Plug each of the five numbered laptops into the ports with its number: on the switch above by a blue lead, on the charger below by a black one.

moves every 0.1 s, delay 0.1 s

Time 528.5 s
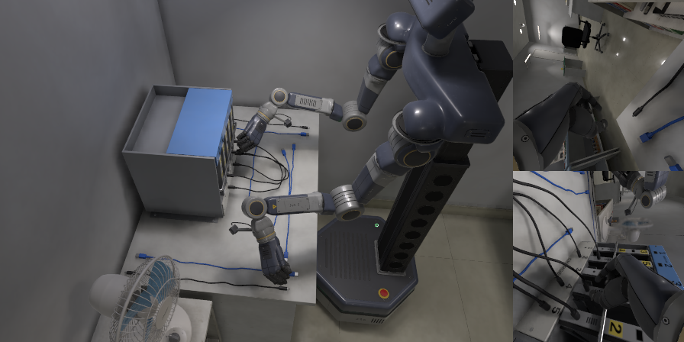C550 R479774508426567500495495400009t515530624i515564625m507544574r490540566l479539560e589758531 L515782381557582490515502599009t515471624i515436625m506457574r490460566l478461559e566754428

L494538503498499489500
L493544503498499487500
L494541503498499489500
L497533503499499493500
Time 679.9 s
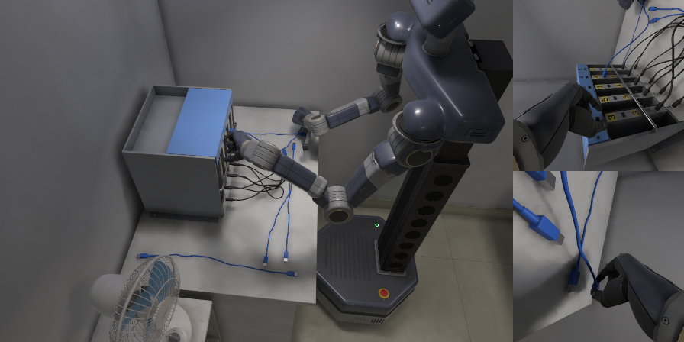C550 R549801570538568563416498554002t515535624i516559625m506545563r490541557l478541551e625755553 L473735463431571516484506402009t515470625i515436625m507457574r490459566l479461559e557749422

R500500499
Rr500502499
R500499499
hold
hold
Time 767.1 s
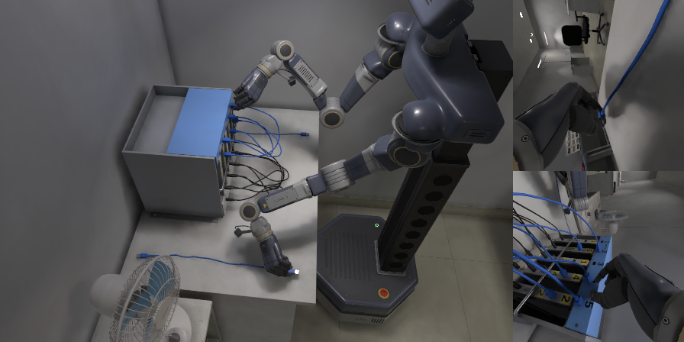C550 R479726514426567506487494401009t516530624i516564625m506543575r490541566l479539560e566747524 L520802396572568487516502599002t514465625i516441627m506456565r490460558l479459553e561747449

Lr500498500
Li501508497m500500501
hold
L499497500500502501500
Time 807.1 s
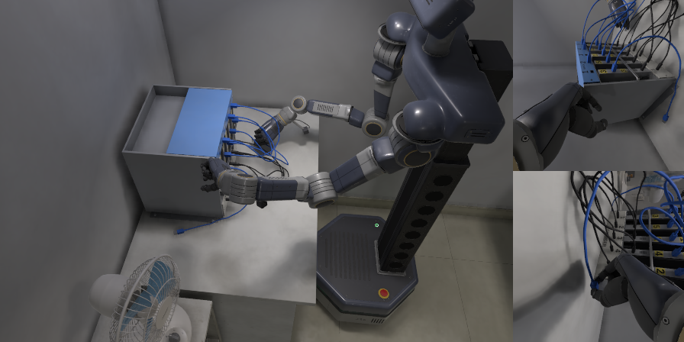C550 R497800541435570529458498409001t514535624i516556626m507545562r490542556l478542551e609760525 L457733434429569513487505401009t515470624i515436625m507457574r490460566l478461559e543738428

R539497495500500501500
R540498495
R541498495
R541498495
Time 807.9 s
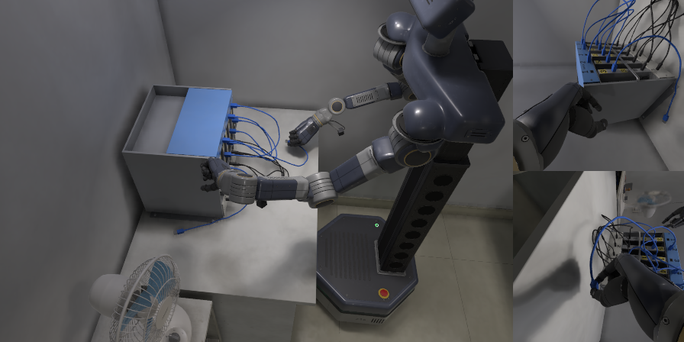C550 R534798536434570529458498409001t515535624i516556626m507545562r490543556l478542551e650741558 L457733434429569513487505401009t515470624i515436625m507457574r490460566l478461559e543738428

R471497522501491493500
R460496526502491492500
R463494525503493492500e453521501
R470491523504497492500
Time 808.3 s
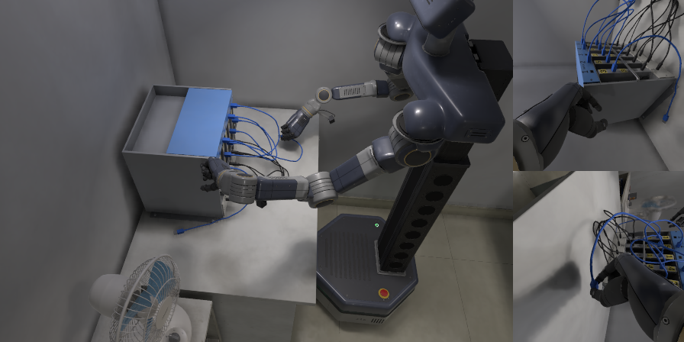C550 R522797545439576523469503405001t516535624i516556626m507545562r490543556l478542551e638748561 L456734434429569513487505401009t515470624i515436625m507457574r490460566l478461559e543738428

R479486523506504492500
R490484519508509492500
R504485510508513493500
R515487503507517494500
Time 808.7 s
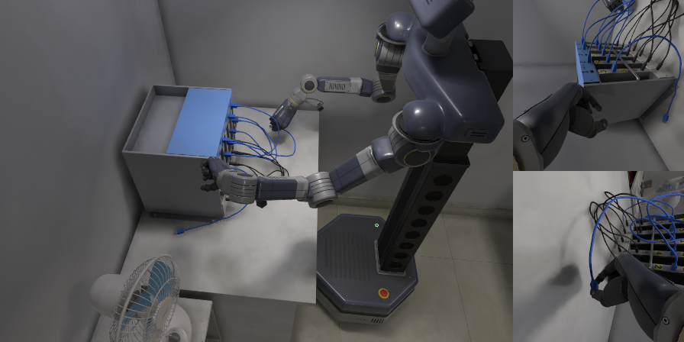C550 R514792555451580534464516408001t516535624i516556626m507545562r490543556l478542551e623752563 L457733434429569513487505401009t515470624i515436625m507457574r490460566l478461559e543738428

R521488498506518495500
R523489495506517496500
R523490494506517495500
R524492494505517495500
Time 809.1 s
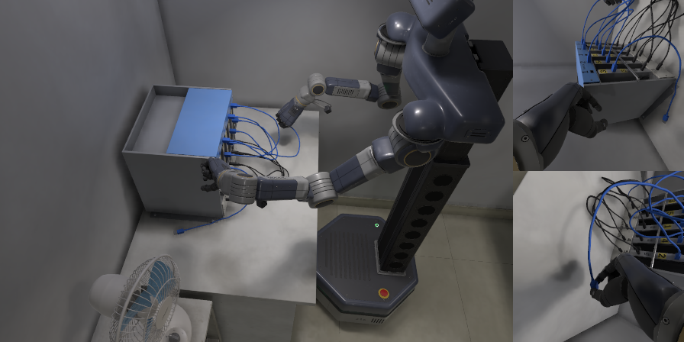C550 R525786554471579554441529425001t516535624i516556626m507545562r490543556l478542551e627754555 L457733434429569513487505401009t515470624i515436625m507457574r490460566l478461559e543738428

R523493493504517495500
R522493493504518494500
R521493493504518493500
R520494494503517493500
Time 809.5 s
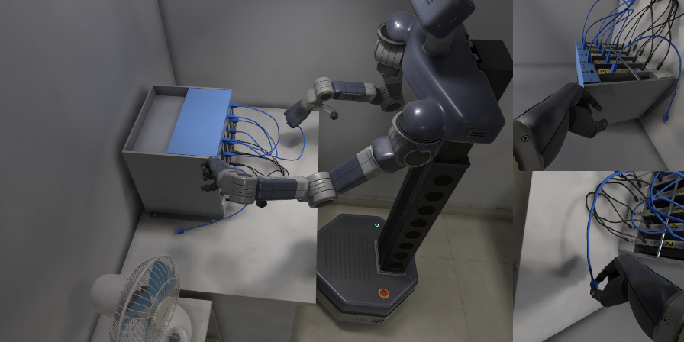C550 R535784552491577563427538443001t516535624i516556626m507545562r490543556l478542551e628754553 L457733434429569513487505401009t515470624i515436625m507457574r490460566l478461559e543738428

R519496494502517493500
R517497495502517493500
R515498497503517493500
R513499498502517492500
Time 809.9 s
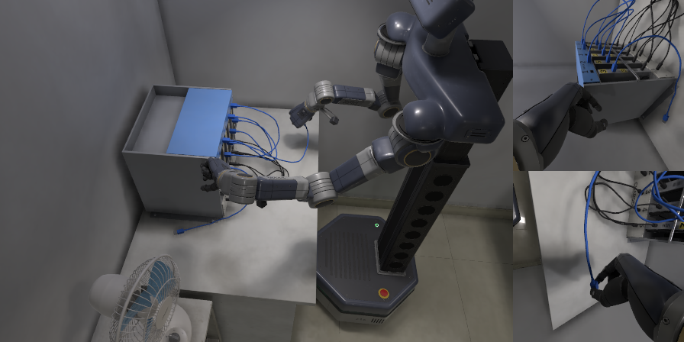C550 R543782549516575565419548465001t516535624i516556626m507545562r490543556l478542551e624757547 L457733434429569513487505401009t515470624i515436625m507457574r490460566l478461559e543738428

R511500498502517492500
R509501500502516492500
R507502501502516493500t501515495
R506504502502517493500
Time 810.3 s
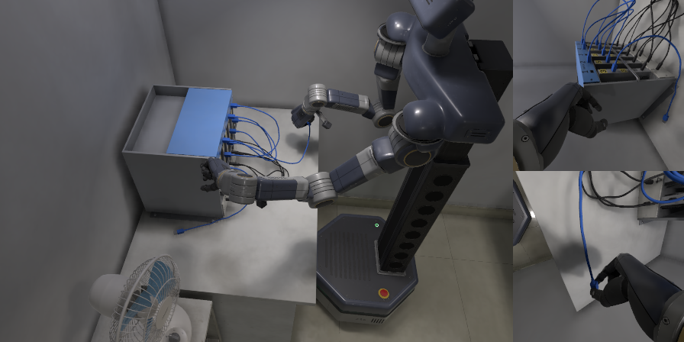C550 R549782549543569558420559490001t515535624i516556626m507545562r490543556l478542551e616760534 L457734434429569513487505401009t515470624i515436625m507457574r490460566l478461559e543738428

R505505503501517492500
R504506503501516492500
R503507503502516493500
R502509503502517493500
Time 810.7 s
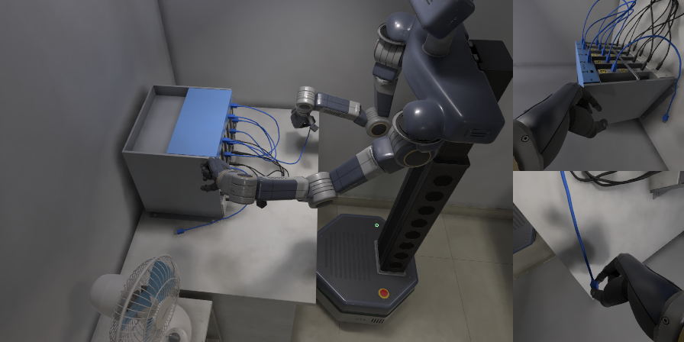C550 R551784550563562547427567509001t515535624i516556626m507545562r490543556l478542551e610760525 L457734434429569513487505401009t515470624i515436625m507457574r490460566l478461559e543738428

R501511504502516492500
R500513504501516492500e476494476
R498514502501516492500
R496516501501515492500
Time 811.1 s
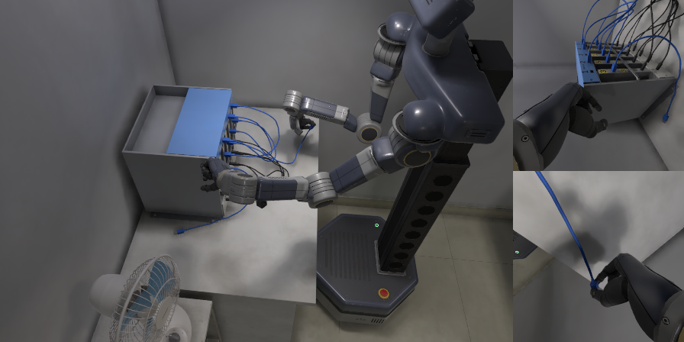C550 R552790550582551527443576530001t515535624i516556626m507545562r490543556l478542551e597758513 L457734434429569513487505401009t515470624i515436625m507457574r490460566l478461559e543738428

R495517501500513493500
R494516500500511495500
R495513499500508496500
R496509499499505497500
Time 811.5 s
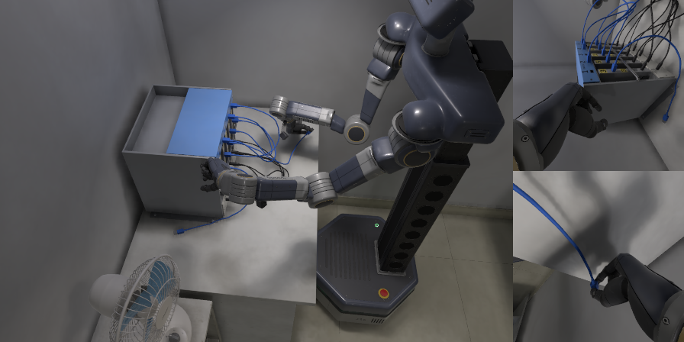C550 R549796550589543513455581538001t515535624i516556626m507545562r490543556l478542551e588755510 L457734434429569513487505401009t515470624i515436625m507457574r490460566l478461559e543738428

hold
hold
hold
hold
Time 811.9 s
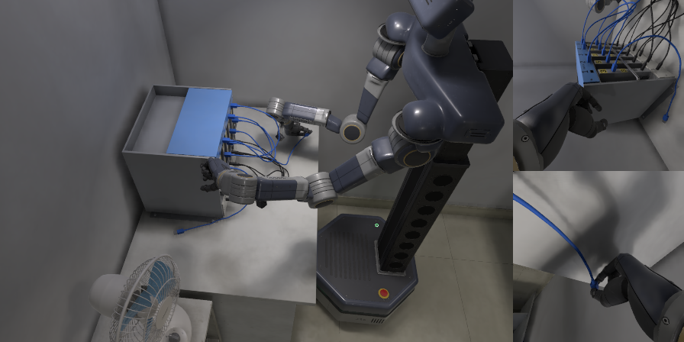C550 R548798549591541510458582539001t515535624i516556626m507545562r490543556l478542551e584753509 L457733434429569513487505401009t515470624i515436625m507457574r490460566l478461559e543738428

hold
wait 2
R501507502
R502513503501500500500
R502513502
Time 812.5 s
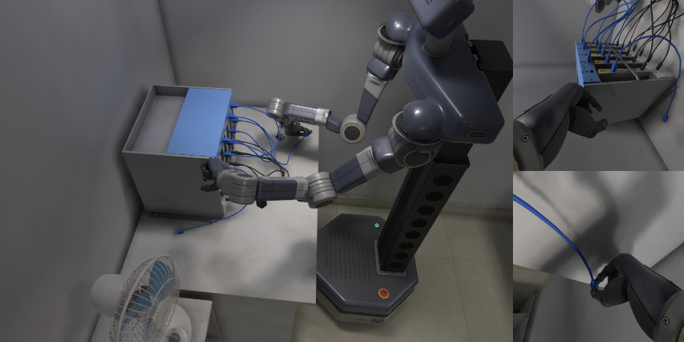C550 R548800550591541510458582539001t515535624i516556626m507545562r490543556l478542551e585754510 L457734434429569513487505401009t515470624i515436625m507457574r490460566l478461559e543738428

R501509501t502512496i502489496
R501502500t501504499i501496499
R501497500t500499500i500501500
R501496500t500498500i499502500
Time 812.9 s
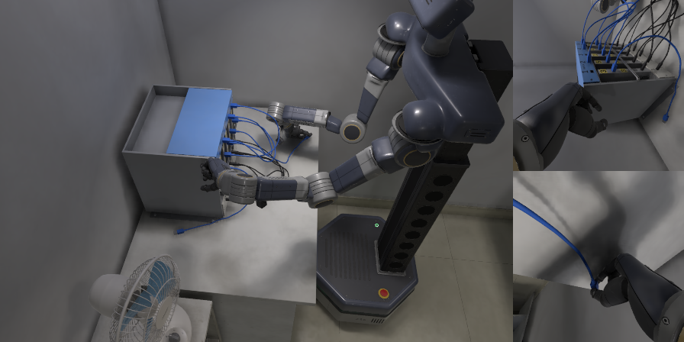C550 R549803550591541511458582540001t515535624i517557626m507545562r490543556l478542551e585754510 L457734434429569513487505401009t515470624i515436625m507457574r490460566l478461559e543738428

R501497500t500497500i499503500
R501492500t500496500i499504500
R500485500t500493500i499508499m500499505r500500503l500499501
R500476500t500496500m500499504r500499503l501498505
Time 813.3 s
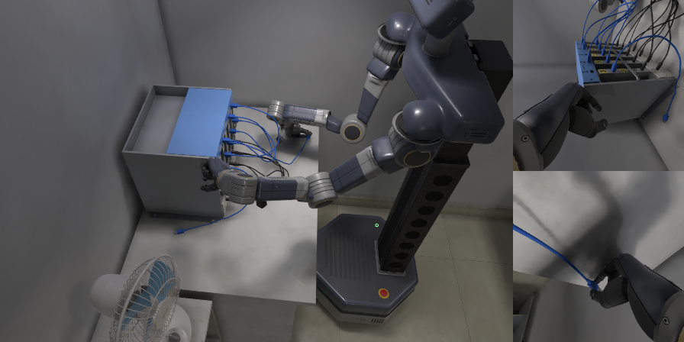C550 R549800550590541511458582540006t515531624i516560626m507545562r490543556l478542551e585754510 L457734434429569513487505401009t515470624i515436625m507457574r490460566l478461559e543738428

R501471500500500501500m500499508r500498507l500499504
R502478500504500506500i500501500m500500505r500499503l500499503
R503488500509501512500r500500502l500500502e519505498
R503492499510501514500m500500502r500500502
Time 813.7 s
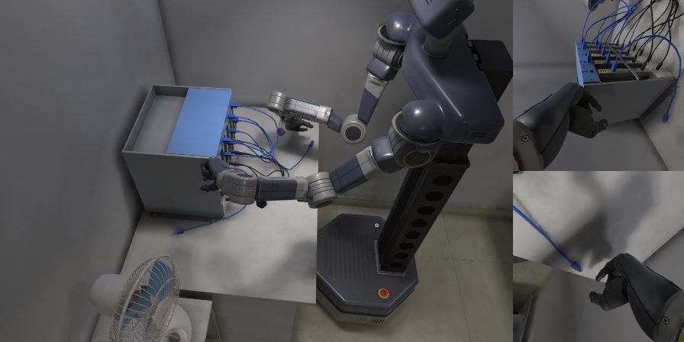C550 R548790550589545512454579542013t515527624i515567625m507544570r490541561l478540555e586754509 L457734434429569513487505401009t515470624i515436625m507457574r490460566l478461559e543738428

R503493499510501514500m500500502l500500502
R503493499510502515500
R503493500511502515500m499500502r500500502l500500502
R503494500511501514500
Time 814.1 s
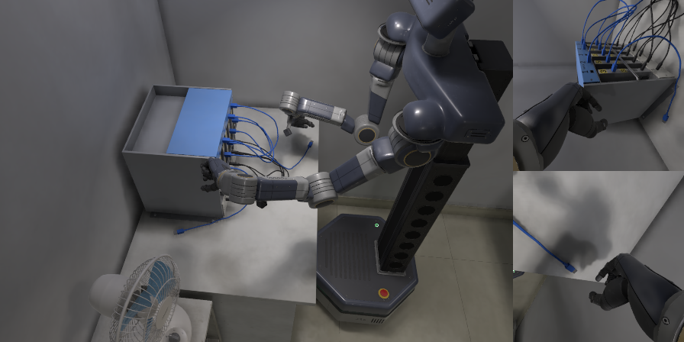C550 R549788550577561519440559554013t515527624i515566625m507544572r490541563l478540558e598758512 L457734434429569513487505401009t515470624i515436625m507457574r490460566l478461559e543738428

R503494499510501514500m500500502r500500502l501500501
R503493498510501515500m500500501
R503493499510502515500r500499501l501499501
R503494499510502514500
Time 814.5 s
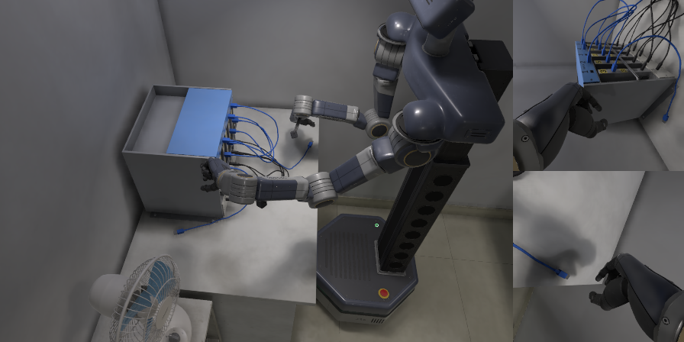C550 R549785550561573529430534562013t515527624i515566625m506543574r490541565l479540559e610760524 L457734434429569513487505401009t515470624i515436625m507457574r490460566l478461559e543738428

R503495499510501514500
R503494499510501515500
R503494499509502514500
R503497499506501508500
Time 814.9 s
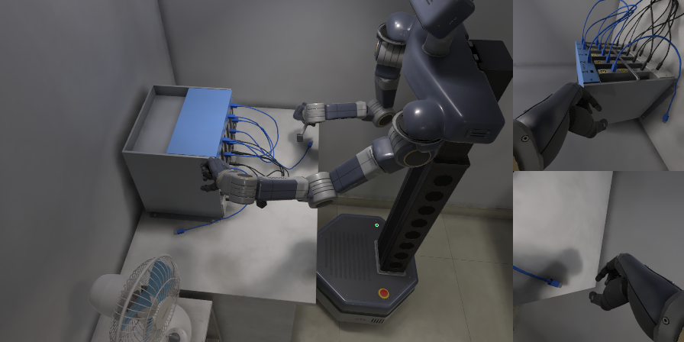C550 R549783550544580541426507567013t515527624i515566625m506543574r490540566l479539560e616760540 L457734434429569513487505401009t515470624i515436625m507457574r490460566l478461559e543738428

hold
hold
hold
hold
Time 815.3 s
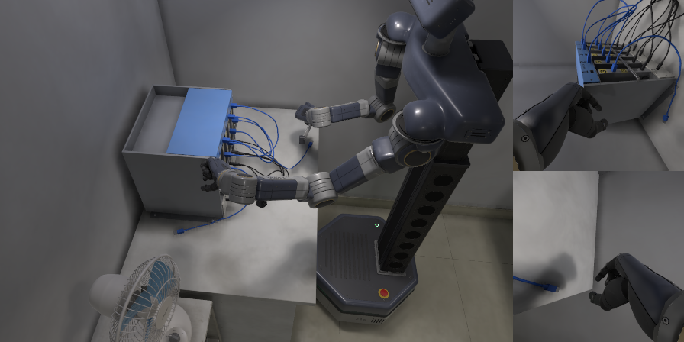C550 R550782550539581545427498568013t515527624i515566625m506543574r490540566l479539560e617759543 L457733434429569513487505401009t515470624i515436625m507457574r490460566l478461559e543738428

R502513494503495498500t500503499i500497499
R503526487506490496500t501508498i501492498m500500498r500501498l500501498
R504530485507488496500t500503500i500497500m500501500r499500500l500500499
R504530485506487496500t501505499i501495499m500500499r500500499l500500499
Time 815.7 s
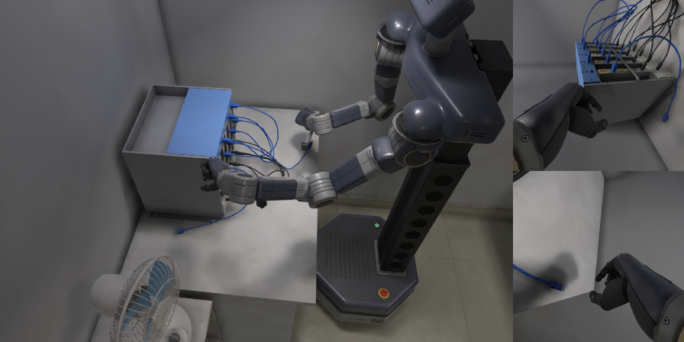C550 R550790546537576553420497560006t515532623i516562624m506543573r490540565l479539559e617758547 L457733434429569513487505401009t515470624i515436625m507457574r490460566l478461559e543738428

R504530486506488495500t500496501i499504501m500500501r500500501l500500501
R504528488505490496500m500500501
R502524492503494498500
R501520497501497499500e496500500
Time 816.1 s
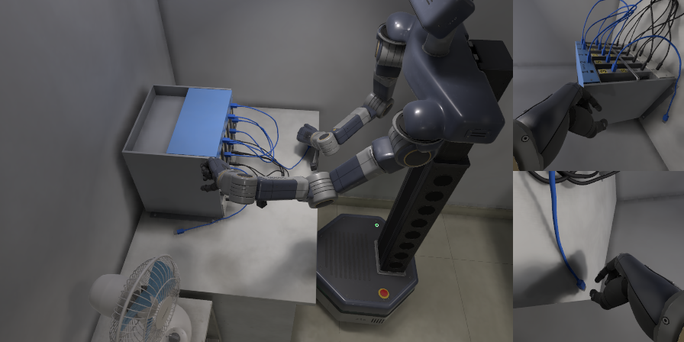C550 R551801541532569565412498547008t515530624i515563625m506544574r490540566l479539559e616758549 L457733434429569513487505401009t515470624i515436625m507457574r490460566l478461559e543738428

R501515499
R501510500
R501505500
hold
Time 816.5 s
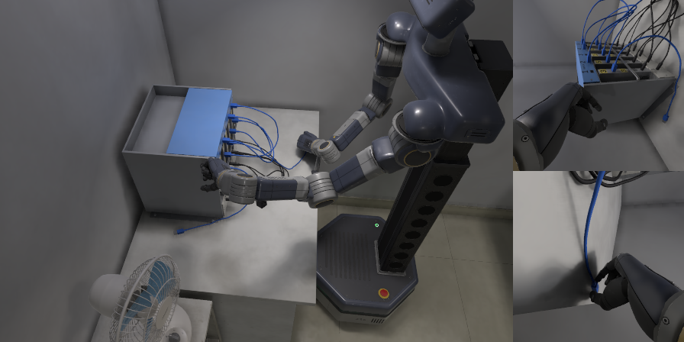C550 R551808540531568567410498544011t513529624i515565625m506544574r490540566l479539560e615758548 L457733434429569513487505401009t515470624i515436625m507457574r490460566l478461559e543738428

Rt502504500i501496500
hold
Ri501495500
Rt502504501i501494500
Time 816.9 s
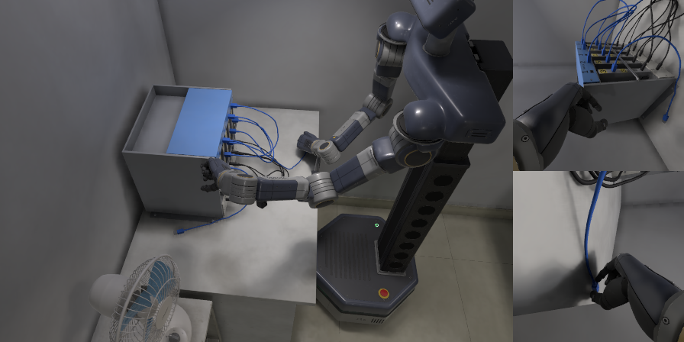C550 R551808540531568567410497544009t513530624i515564626m506544574r490540566l479539560e615758548 L457734434429569513487505401009t515470624i515436625m507457574r490460566l478461559e543738428

Ri501494500
Rt501504500i501492499
Rt501507499i501491499
Ri502490499
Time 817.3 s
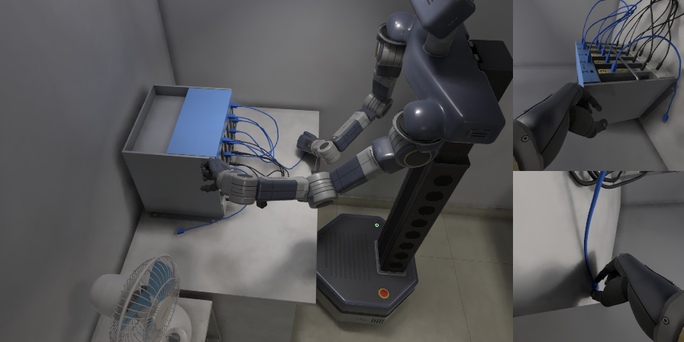C550 R551808540531568567410497544005t513533625i515563627m506544574r490540566l479539560e615758548 L457734433429569513487505401009t515470624i515436625m507457574r490460566l478461559e543738428

Rt501503500i501491499
Rt502505498i502489496
Rt502510496i503484494m500500497r500500497l500500497
Rt503515494i504480492l501500497
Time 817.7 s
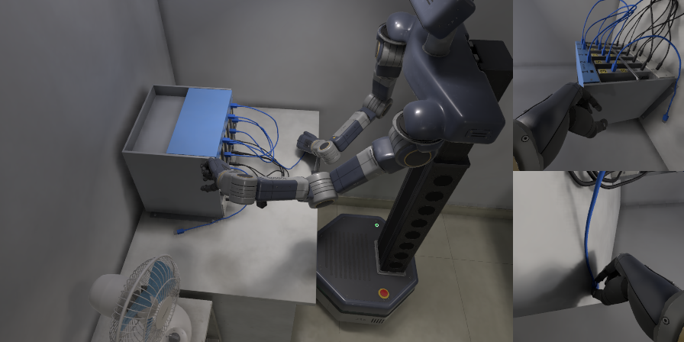C550 R551807540530568567410497544002t514536624i515561627m506544574r490540566l479539559e615758548 L457734434429569513487505401009t515470624i515436625m507457574r490460566l478461559e543738428

Rt502513496m500500497r500500497
R503502500m500500497r500500497l501501498
R503500500m500500497l500500498
R502497500m500500497r500500497l500500498
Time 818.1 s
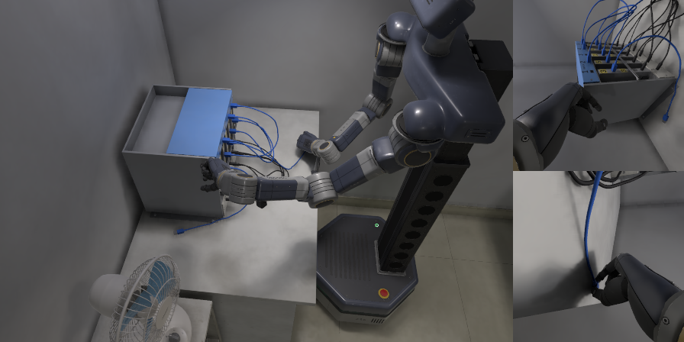C550 R551807541530568567410497544000t515537624i516561627m506544571r490540562l479540556e615758548 L457734434429569513487505401009t515470624i515436625m507457574r490460566l478461559e543738428

R502492501m500500497r500500497l500500498
R501485501t501512496i501485495m500500497l500501498
R501486500t501508498i500490497m500500497r500501497l500501498
R501493500t502507498i500491497m500500497
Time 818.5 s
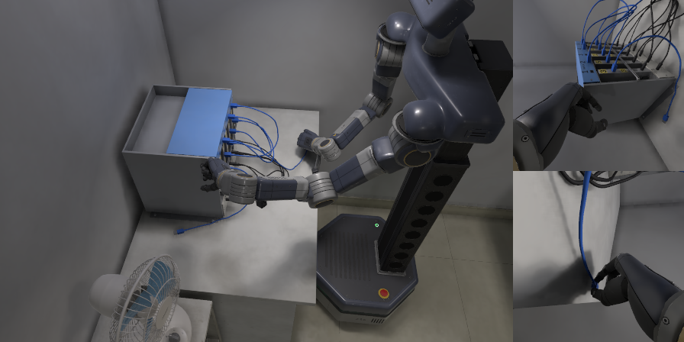C550 R551804541531568566410498544001t514536624i517559626m506544567r490540559l479540554e615758549 L457734434429569513487505401009t515470624i515436625m507457574r490460566l478461559e543738428

Rr499501499l500501499
Rm500500499r499501500
Ri501492498m500500501
hold
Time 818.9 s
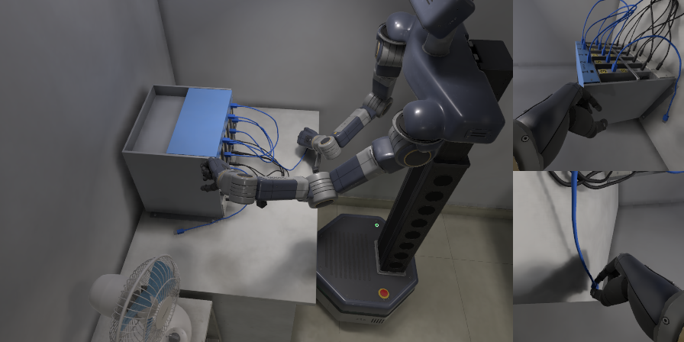C550 R551802541531568566410498544002t515534625i516559626m506544564r490541557l478541552e615758549 L457733434429569513487505401009t515470624i515436625m507457574r490460566l478461559e543738428

R502498499
R505489496500499500500
R508478492500498500500
R510465488500497500500 L502499500
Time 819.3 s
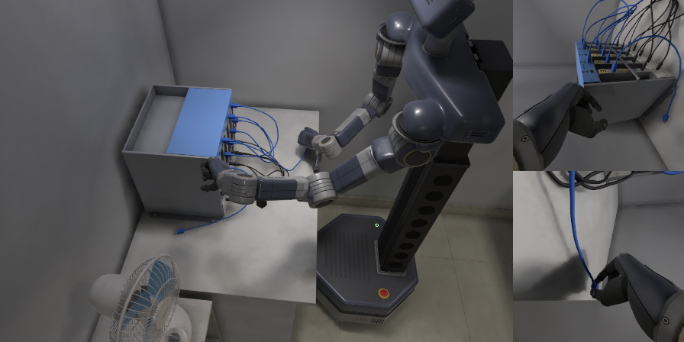C550 R552800540531568566410498544002t515535625i516559626m506544565r490542557l478541552e615758550 L457733434429569513487505401009t515470624i515436625m507457574r490460566l478461559e543738428

R511456485499495500500e502501498 L502499499
R509454485498493501500t501509497i502491497l501500501e507502491
R505454487498492501500t501512496i502489496m500500499r500501500l501500500e511503484
R499453488499489500500t501513496i502487496r500501499l500500499e506503483 L501498499
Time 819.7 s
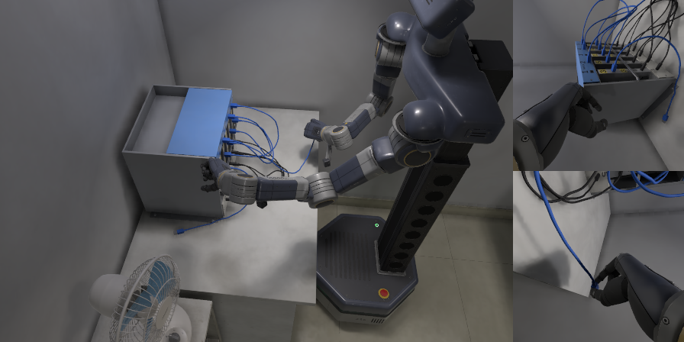C550 R556783534525570567407498536002t515535625i516559626m506544565r490542557l478541552e617758549 L457733433429569513487505401009t515470624i515436625m507457574r490460566l478461559e543738428

R493453488498486500500t501514495i502486495m500501498
R489457488498484501500t501515495i502485495
R486461489498483501500t502516494i503484494 L501499500
R483467490498483500500t502515495
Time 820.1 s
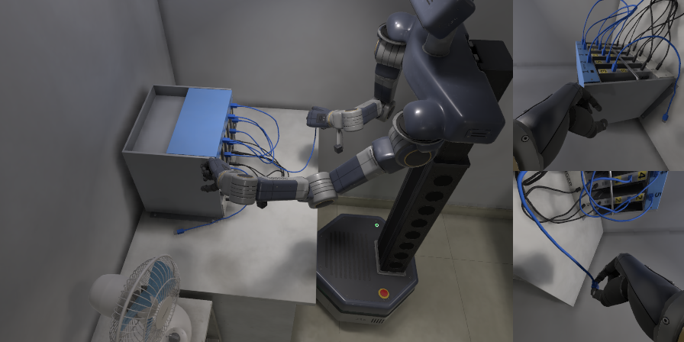C550 R552763528510572568401498517002t514535624i516559626m506545563r490543557l478541551e617759543 L457733433429569513487505401009t515470624i515436625m507457574r490460566l478461559e543738428

R481472490498483500500r500501499 L502499499
R481476488498482500500
R480478486498482500500 L501499499
R479480485499482500500
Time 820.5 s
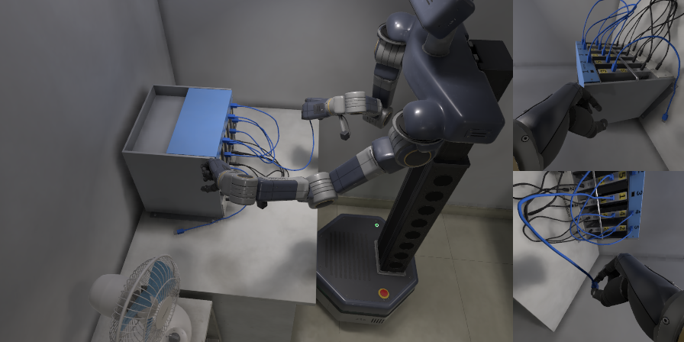C550 R543750523492575566401499490001t514535624i517559626m506545563r490543556l478541551e613760535 L457733433429569513487505401009t515470624i515436625m507457574r490460566l478461559e543738428

R479482484499482500500 L501499500500499500500
R479483482499482501500
R478483479500482501500 L502499500
R478484477500482500500
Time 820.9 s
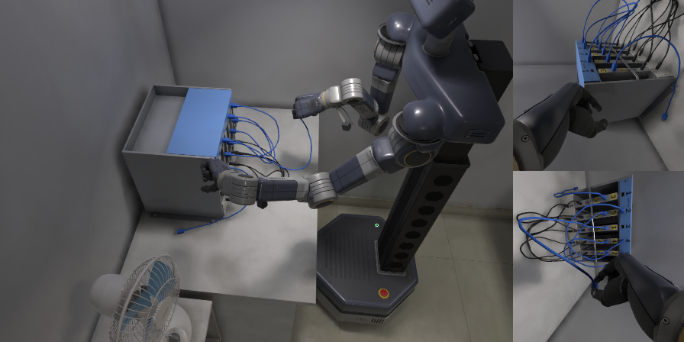C550 R532741515475576560407498463001t514535624i517559626m506545563r490543556l478541551e607760525 L457733432429569512488505401009t515470624i515436625m507457574r490460566l478461559e543738428

R477484475500482500500t504515495 L501499499
R477485472500483501500
R477485470500483501500e480491475
R476486468501482501500 L502498500
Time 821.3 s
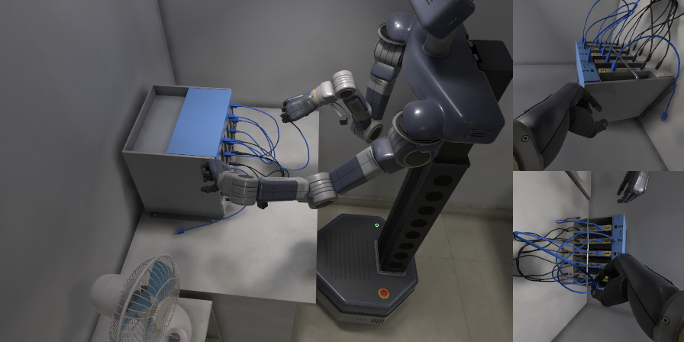C550 R519733502458575550422499437002t515535624i517559626m506545563r490543556l478541551e595757511 L457733432429569512488505401009t515470624i515436625m507457574r490460566l478461559e543738428

R475486465501482501500
R474488464500482501500 L501499500
R473490464500482501500 L501499500
R472493466500482502500
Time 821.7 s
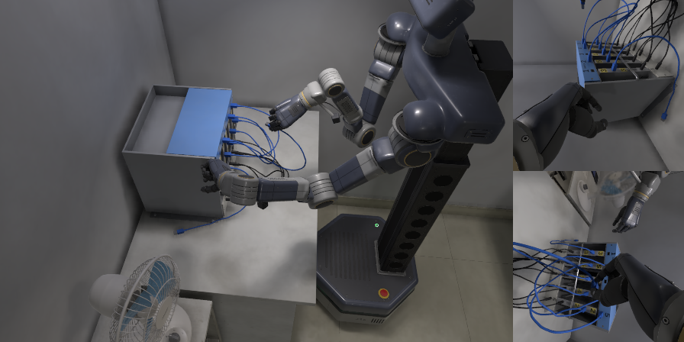C550 R508728487446574540440499420002t515535624i517559626m506545563r490543556l478541551e587753504 L457733432429569512488505401009t515470624i515436625m507457574r490460566l478461559e543738428

R470496467500482502500 L501498500
R468502470500482501500
R466507474499483501500e483489494 L502499500
R467512481499484501500
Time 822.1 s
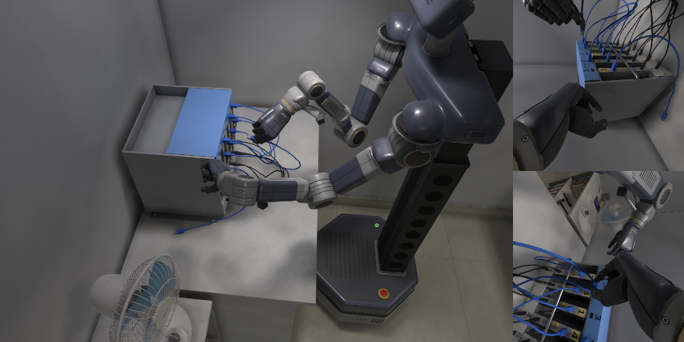C550 R494727472436573524464499407002t515535624i517559626m506545563r490543556l478541551e578747500 L457732431429569512488505401009t515470624i515436625m507457574r490460566l478461559e543738428

R470516488499486500500
R476515494499489500500 L501499501
R484512498499492500500
R492508501500496500500
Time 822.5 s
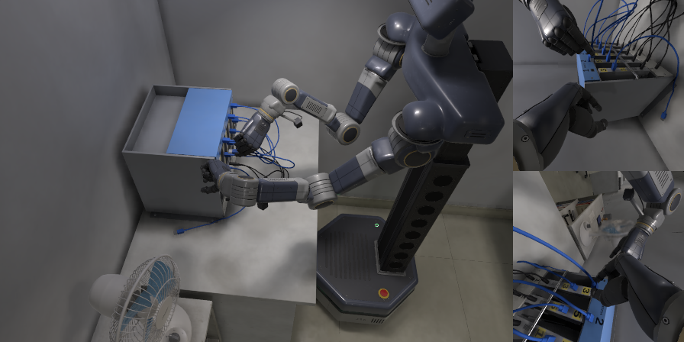C550 R480732464433573510484499401002t515535624i517559626m506545563r490543556l478541551e571743500 L457733431429569512488505401009t515470624i515436625m507457574r490460566l478461559e543738428

Rt503512496i500489496
Rt503507498i499492498
Rt503508498m500499501r500499501
Ri501492498l501500501
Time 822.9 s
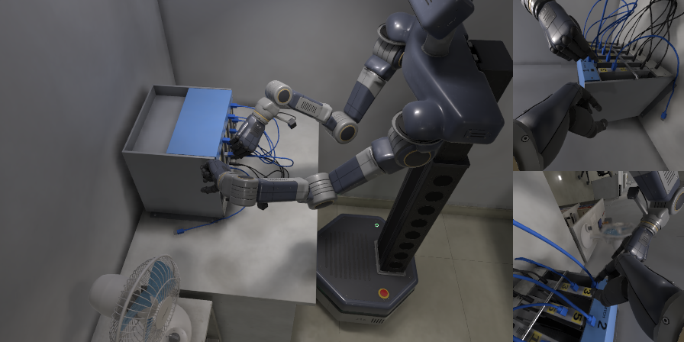C550 R477735464432573507488499401002t515535624i516559626m506545563r490543556l478541551e570743500 L457733431429569512488505401009t515470624i515436625m507457574r490460566l478461559e543738428

Rt501508498
hold
hold
hold
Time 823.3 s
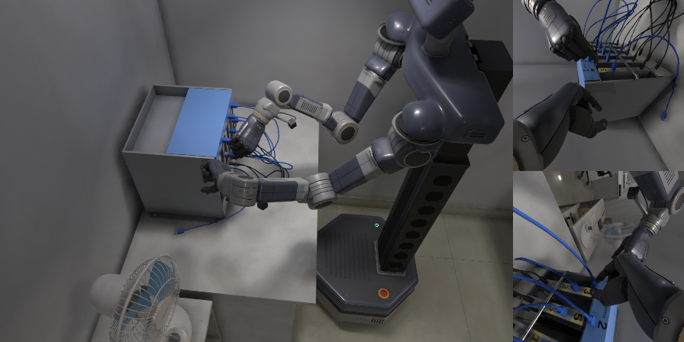C550 R477735464432573507488499401002t516535625i515559627m507544564r490542557l479541552e570743500 L457733431429569512488505401009t515470624i515436625m507457574r490460566l478461559e543738428

hold
L503498501
hold
hold
R500498501500497502500t499508497m500500501r500500501 L502499501
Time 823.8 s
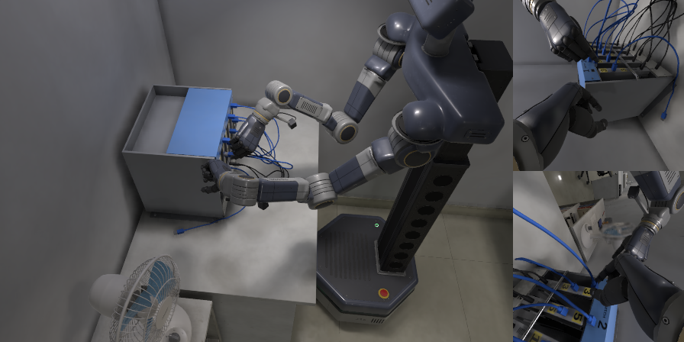C550 R478735464432573507488499401002t516535625i515559627m507544564r490542557l479541552e570743500 L458732431429569512488505401009t515470624i515436625m507457574r490460566l478461559e543738428

R498497501501494505500
R497497502501494505500
R497498502501495504500
R497498502500496503500 L501499501
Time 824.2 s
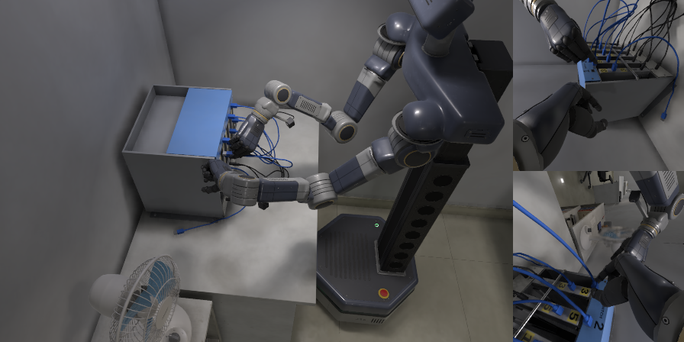C550 R476734464428570504494499400002t515535624i515559627m507544565r490542558l479541552e570743502 L458732431429569512488505401009t515470624i515436625m507457574r490460566l478461559e543738428

R497499502
R496499502
R496499501
R496499501
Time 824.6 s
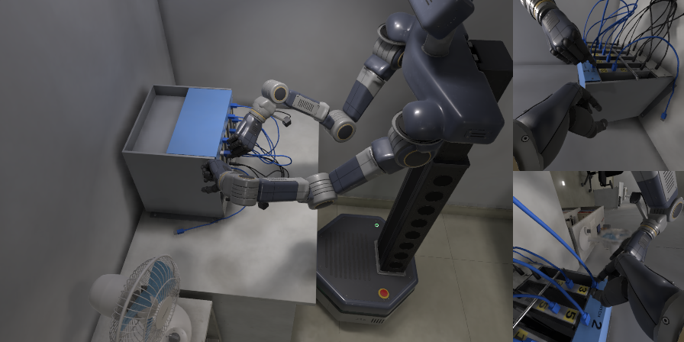C550 R474734465427568501498499400002t514535624i515559627m507544565r490542558l479541552e569743502 L458732431429569512488505401009t515470624i515436625m507457574r490460566l478461559e543738428

R496499501
Rt500509498i501491497
Rt500510497i502489496r500500499
Rt500511497i502487496m500501499
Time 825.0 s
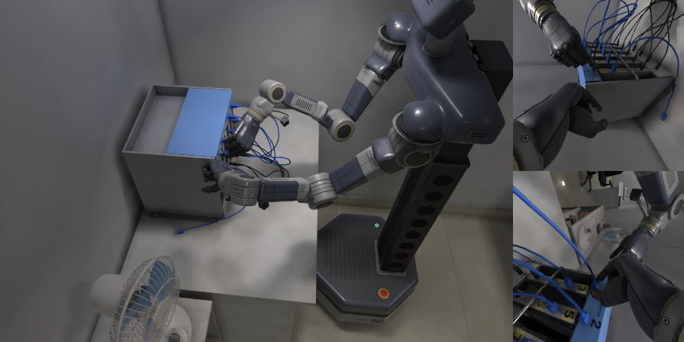C550 R473733465427568501498499400001t516535624i515559626m507544565r490542558l479541552e568742502 L458732431429569512488505401009t515470624i515436625m507457574r490460566l478461559e543738428

Rt500513496i503486495l500500499
Rt500514496i503485495m500500498r500501499
Rt500515495i503483494m500500499
Ri502484494
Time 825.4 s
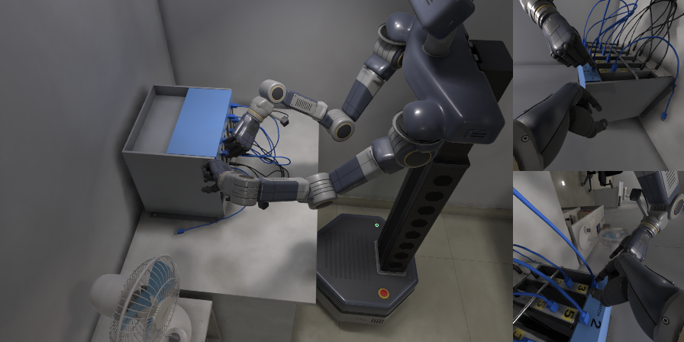C550 R473733465427568501498499400002t516535624i517559626m507545564r490543557l478541551e568742502 L458732431429569512488505401009t515470624i515436625m507457574r490460566l478461559e543738428

hold
Rt500518494i502481493
R498499501500499500500t500521492i503478491
R496499502500498500500t500522491i503477490
